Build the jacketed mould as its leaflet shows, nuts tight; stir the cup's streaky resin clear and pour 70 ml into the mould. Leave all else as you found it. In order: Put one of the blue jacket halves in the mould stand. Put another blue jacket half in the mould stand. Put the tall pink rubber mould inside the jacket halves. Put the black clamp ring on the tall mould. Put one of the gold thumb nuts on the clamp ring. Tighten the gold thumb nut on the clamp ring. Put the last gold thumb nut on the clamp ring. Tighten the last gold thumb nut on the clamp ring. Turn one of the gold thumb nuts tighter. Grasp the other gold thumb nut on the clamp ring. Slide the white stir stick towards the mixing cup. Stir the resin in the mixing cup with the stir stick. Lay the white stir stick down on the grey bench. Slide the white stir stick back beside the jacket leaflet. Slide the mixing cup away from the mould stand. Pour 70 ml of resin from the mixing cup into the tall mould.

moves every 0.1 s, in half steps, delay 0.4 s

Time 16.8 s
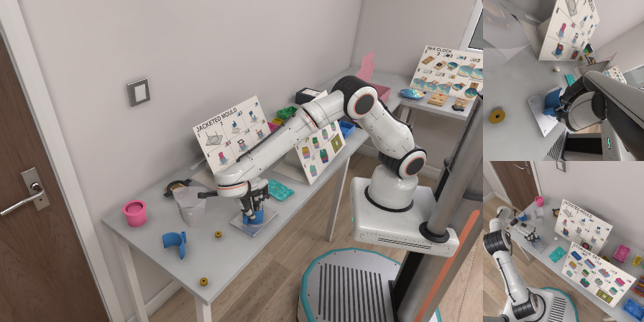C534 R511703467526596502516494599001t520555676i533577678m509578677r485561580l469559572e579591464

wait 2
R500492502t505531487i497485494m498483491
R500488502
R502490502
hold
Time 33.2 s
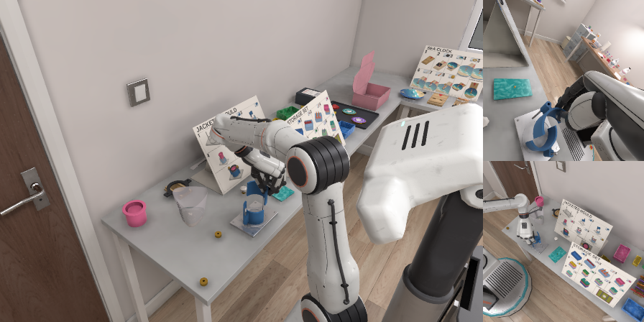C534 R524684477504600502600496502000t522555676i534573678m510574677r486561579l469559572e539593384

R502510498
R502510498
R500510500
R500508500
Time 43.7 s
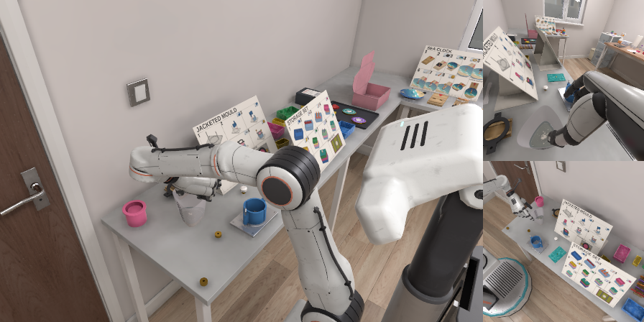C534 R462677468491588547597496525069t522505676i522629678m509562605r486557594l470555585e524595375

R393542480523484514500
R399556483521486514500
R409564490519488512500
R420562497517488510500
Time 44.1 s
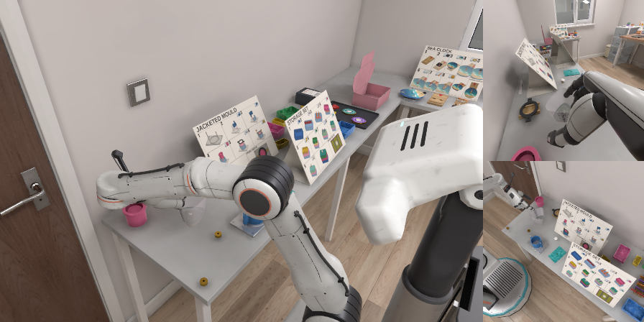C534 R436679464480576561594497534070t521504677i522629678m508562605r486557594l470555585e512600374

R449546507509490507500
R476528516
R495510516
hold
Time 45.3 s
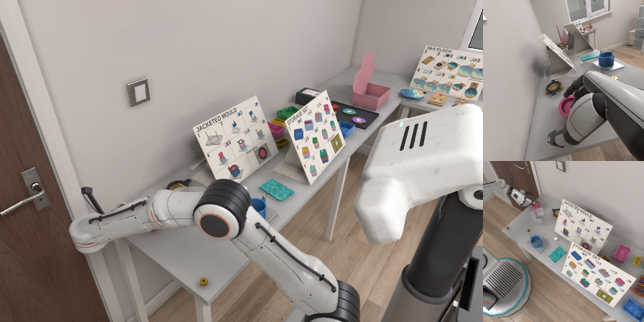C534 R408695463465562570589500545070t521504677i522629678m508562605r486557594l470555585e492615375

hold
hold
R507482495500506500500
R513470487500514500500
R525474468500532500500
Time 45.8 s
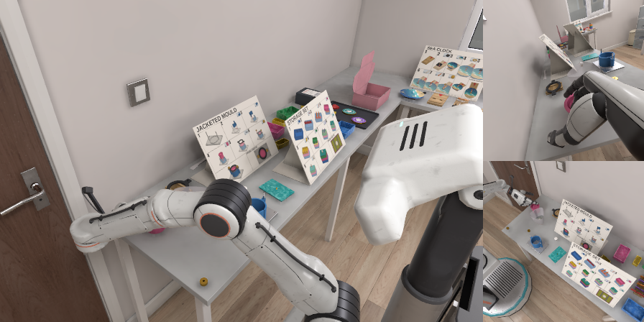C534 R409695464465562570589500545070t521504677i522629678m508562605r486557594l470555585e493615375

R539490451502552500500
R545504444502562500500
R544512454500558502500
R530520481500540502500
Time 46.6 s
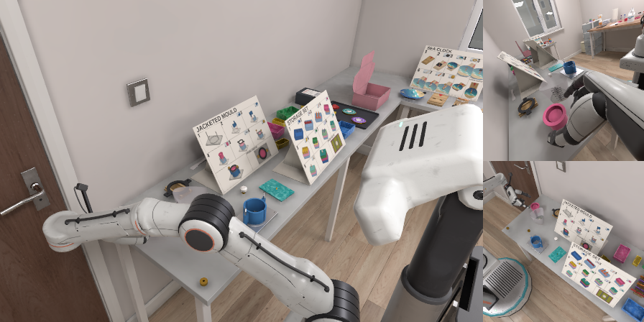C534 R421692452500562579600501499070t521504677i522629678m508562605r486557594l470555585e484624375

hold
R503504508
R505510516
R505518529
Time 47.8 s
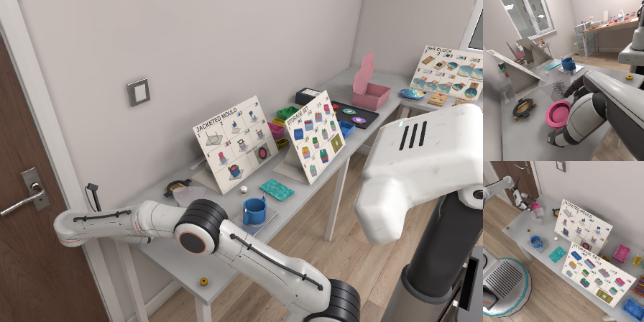C534 R423702462506562579600500493070t521504677i522629678m508562605r486557594l470555585e480634381

hold
Rt500504500i500496500
hold
Rt500504500i500496500
Rt500504500i500496500
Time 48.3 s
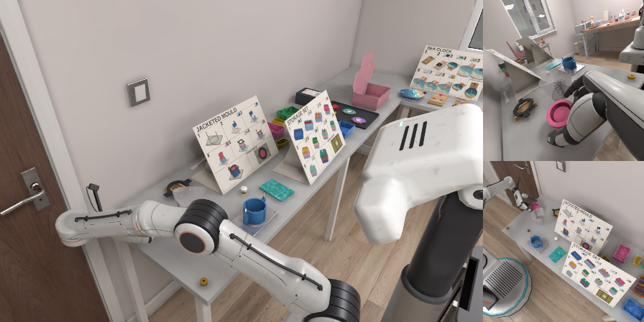C534 R423702463505562579600500493070t521504677i522629678m508562605r486557594l470555585e480634381

Rt500504500i500496500
Rt500504500i500495500
Rt500504500i500495500
Rt500504500i500495500
Rt500504500i500495500
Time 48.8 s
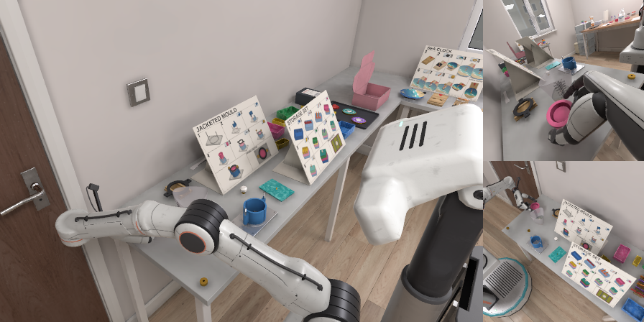C534 R423702463505562579600500493062t522509677i522623678m508562605r486557594l470555585e480634381

Rt500504500i500495500
Rt500504500i500501500
Rt500502500i500497500r500500499
Rt500505500i500493500m501500496r500501496l500501497
Rt500506500i500491500r500500496l501500496
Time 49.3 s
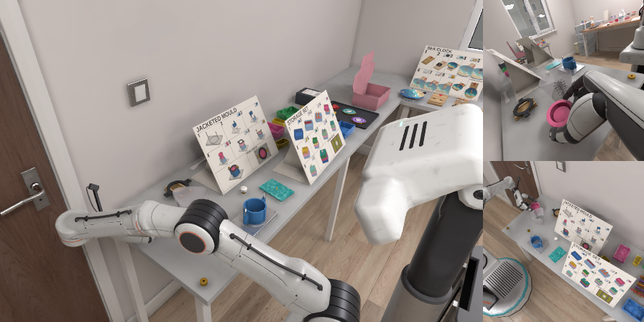C534 R423702463505562579600500493053t522515677i522616678m508562605r486557594l470555585e480634381

Rt500507499m500500495r500500496l501501496
Rt500508499m500500495r500500496l501501496
Rr500500496
Ri501492499m500500496r500501496l500501497
Rm500500496r500501496l500501497
R502492500
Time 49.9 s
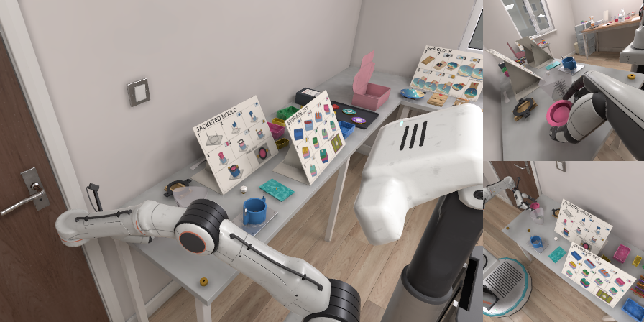C534 R423702463505562579600500493051t522516677i521615678m509562601r486557590l470556581e480634381

R502480500m500500496r499501496l500501497
R502460500500496500500t501507500m500500496l500501497
R504438500500488500500
R508420501500478500500i500494500m500502498r500502498l500501498
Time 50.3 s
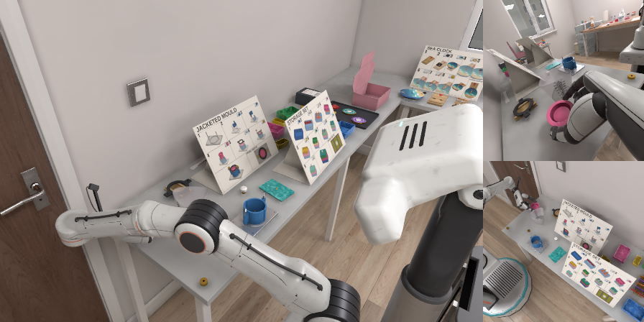C534 R423702463505562579600500493050t521517676i522614678m509562595r486558585l470557577e480634382

R512410499500468502500
R514408499500460502500
R520414502498458500500
R528422503496458500500
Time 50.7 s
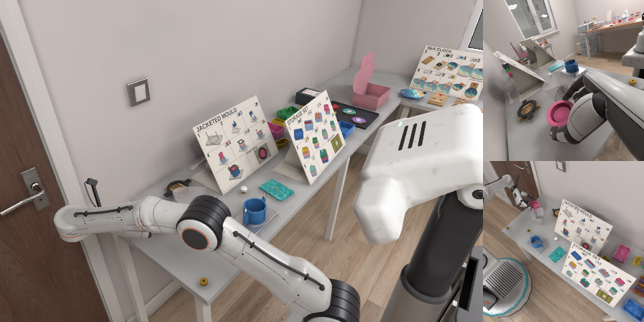C534 R423695463502562579600500498050t521516676i522614678m509562591r486558581l469559573e483629380

R534432503496458502500
R542440506494458501500
R550446507492456499500
R555448509492454499500
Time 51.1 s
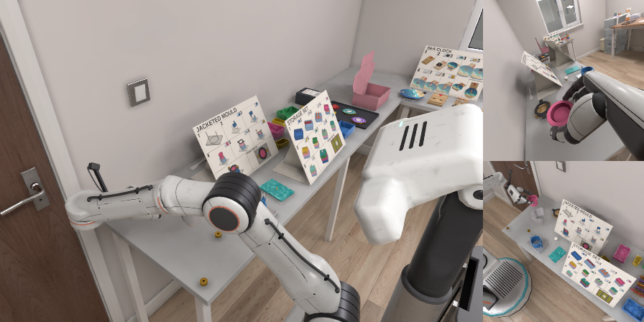C534 R424676464480562576597500526051t521517677i521614678m509564590r486560580l469559572e500608374

R559450509492454499500
R563452510490454499500
R561454510490454499500
R557458511492456497500
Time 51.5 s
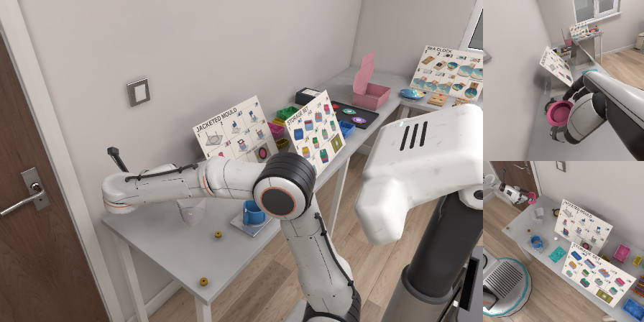C534 R431664464456565563583502556051t521517677i521614678m509564590r486560580l469559572e525593368

R551462511492460497500
R545468510494466497500
R537478507498474498500
R531484509498476498500
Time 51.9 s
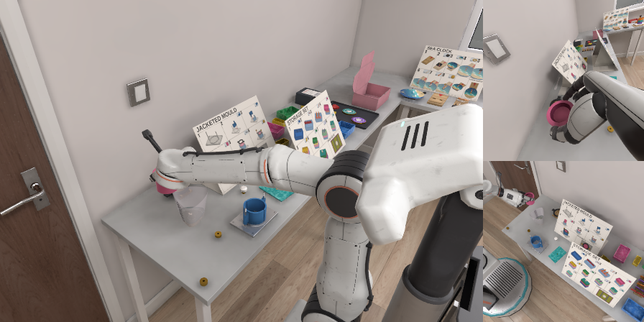C534 R442655465438568539558506581051t521517677i521614678m509564590r486560580l469559572e551588359

R529486509498478500500
R531484509498478500500
R533488507498478500500
R531494507500478500500
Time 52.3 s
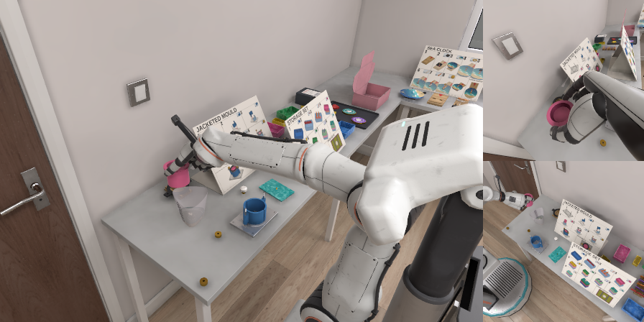C534 R451649465432570519535509593051t521517677i521614678m509564590r486560580l469559572e561588350

R531496509500478500500
R531496509500476500500
R531496509500476500500
R531500509500476500500
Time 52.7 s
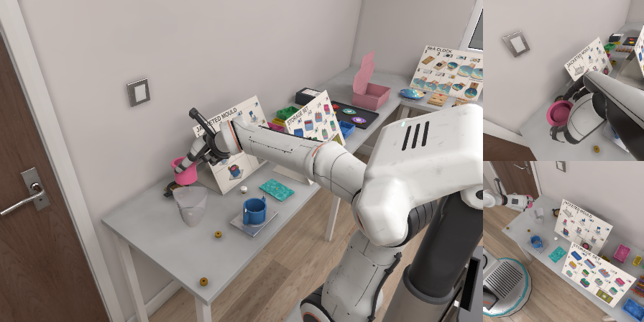C534 R458647466430571506519510598051t521517677i521614678m509564590r486560580l469559572e562588347

R537506509500472500500
R541512512502470502500
R543512514502470504500
R547516514502466504500
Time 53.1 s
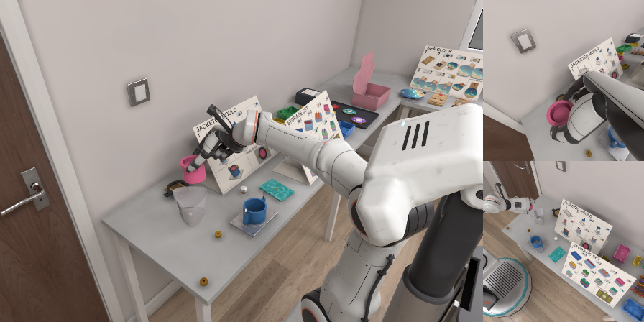C534 R464646468430571494502510599051t521517677i521614678m509564590r486560580l469559572e559588347

R557526517502460504500
R564534520501456506500
R570542523501452508500
R576546525499448510500
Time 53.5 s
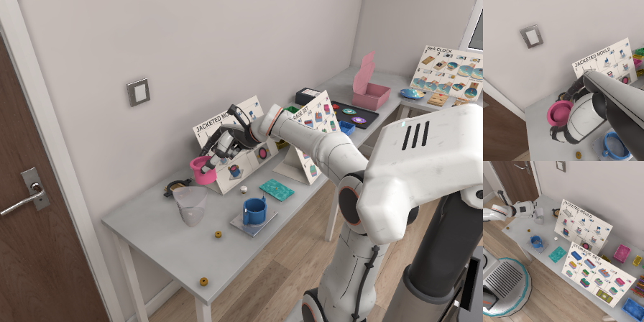C534 R472648469432571480481509598051t521517677i521614678m509564590r486560580l469559572e556588352

R578548525497446510500
R578546523497446510500
R576550521495444508500
R570554521493446507500
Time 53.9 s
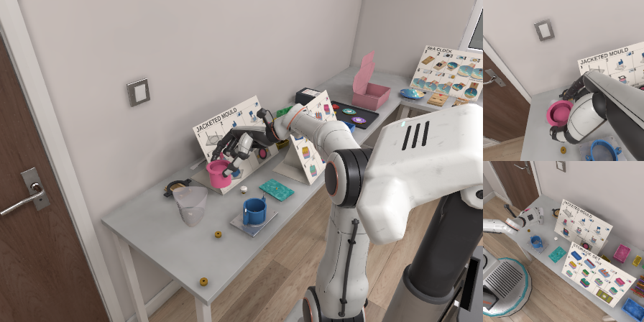C534 R486655472439569461451506587051t521517677i521614678m509564590r486560580l469559572e553588370

R566562520493448507500
R545564512494464503500
R522564504496482500500
R504550496
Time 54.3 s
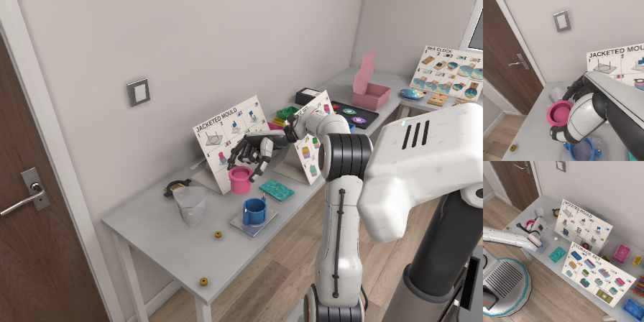C534 R503665476454565440421501562051t521517677i521614678m509564590r486560580l469559572e557598398

R500534496
R500516496
hold
hold
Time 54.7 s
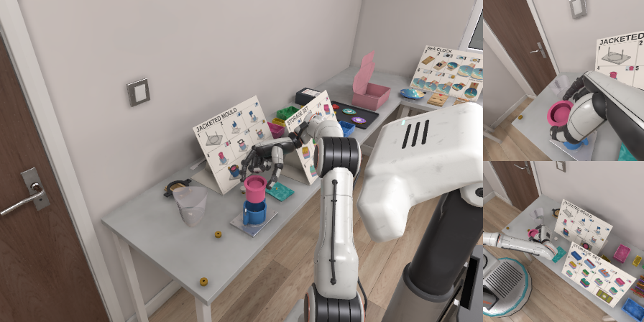C534 R514678479468562428408499540051t521517677i521614678m509564590r486560580l469559572e559611417

hold
hold
hold
R497496494
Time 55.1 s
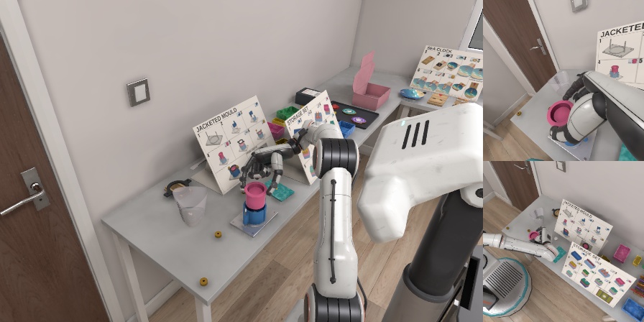C534 R514683479469561427408500539051t521517677i521614678m509564590r486560580l469559572e559613419

hold
hold
hold
R502498496502500504500
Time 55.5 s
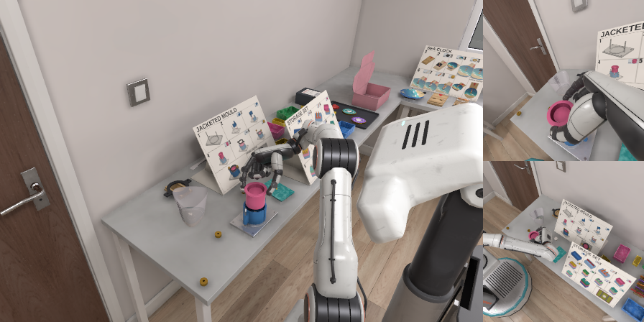C534 R515683479469562427408500539051t521517677i521614678m509564590r486560580l469559572e559613418

R505500492505500512500
R507502491507500517500
R507504491505500512500
R507506493503500508500
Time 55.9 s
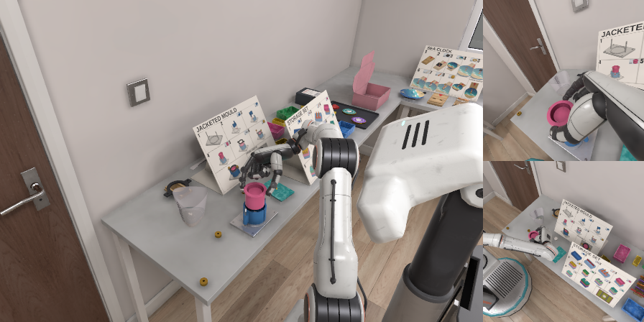C534 R514683479470562428408500539051t521517677i521614678m509564590r486560580l469559572e559612418

R507506495
R506504497
R500504498498498498500
R496506498497498494500
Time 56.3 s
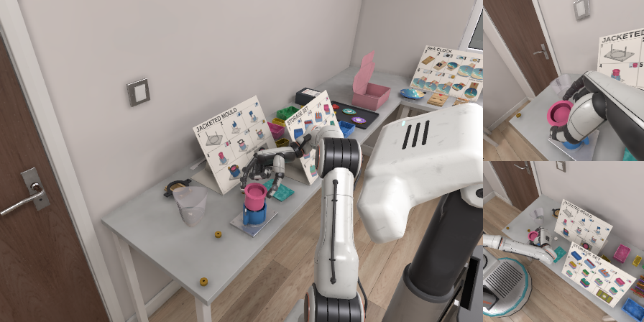C534 R515684477464561430408490539051t521517677i521614678m509564590r486560580l469559572e560612418

R494508499495500491500
R500496498500500500500
R505496494
hold
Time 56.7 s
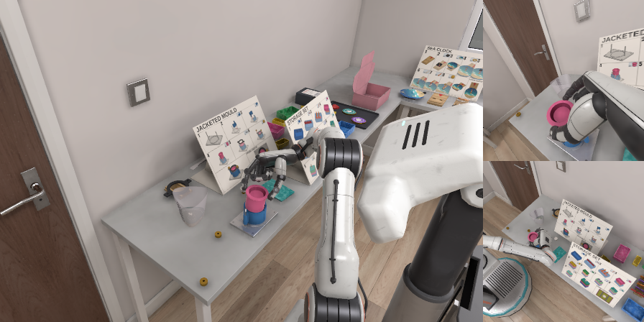C534 R516685477463561430408489538051t521517677i521614678m509564590r486560579l469559572e561612418

R500498496
hold
hold
R490486499497500488500
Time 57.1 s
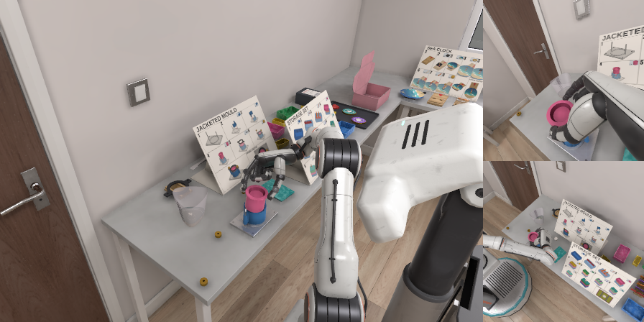C534 R516685477464561429408490538051t522517677i521614678m509564590r486560580l469559572e561613419

R482476502494500477500
R486480501495500484500
R496492500
hold
hold
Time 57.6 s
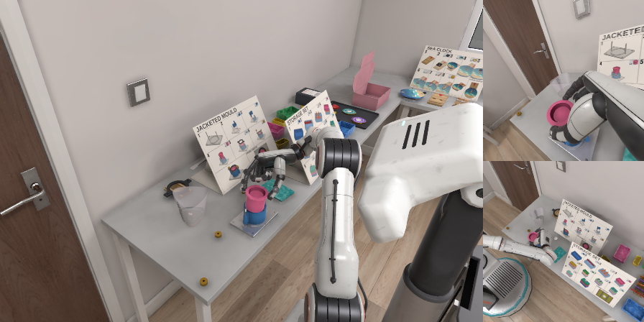C534 R515685477466561428408494538051t521517677i521614678m509564590r486560580l469559572e560612418

R500498498502500502500
R504498498503500508500
R510500501507502515500
R512504501507502515500
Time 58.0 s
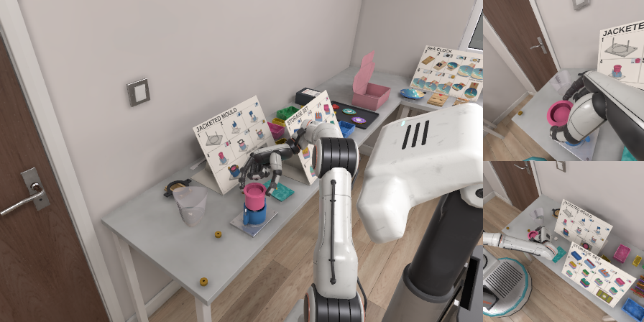C534 R514682478471562427408501538051t521517677i521614678m509564590r486560580l469559572e559611417

R508506499505500511500
R506508499503500508500
R506506497
R506504497
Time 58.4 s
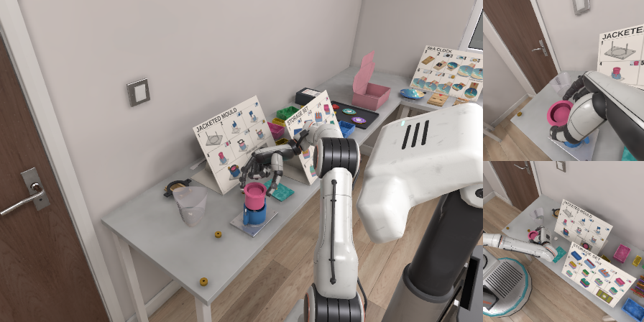C534 R514683478467562429408495539051t521517677i521614678m509564590r486560580l469559572e560612418

R502502498498498496500
R498506500497498492500
R492506499497500492500
R492506499497500492500
